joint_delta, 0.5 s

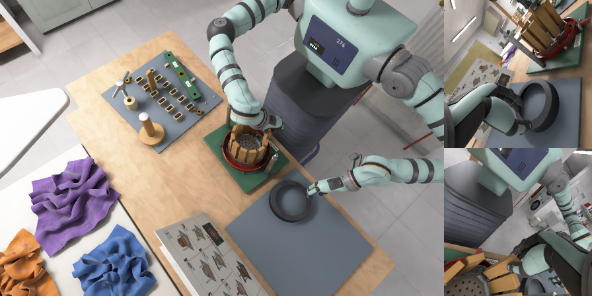R joints 90 22 -70 74 155 -101 -47, 398 73 163, -3 0 -100, -83 55 3, 7, tips 13 31 105, 20 51 106, 6 50 105. L joints -2 82 -5 130 72 -51 27, 401 325 92, 18 5 -98, -84 53 -12, 26, tips 12 -20 105, 20 -59 105, 5 -58 105. Torso joints 276. Base. Camera 800 266 952, -28 -28 -92, -77 64 4

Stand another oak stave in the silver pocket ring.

R468487499494464512484493t501511497i499495498m500495498 L500500500500500500500501t500500500i500500500m500500500 B500500500
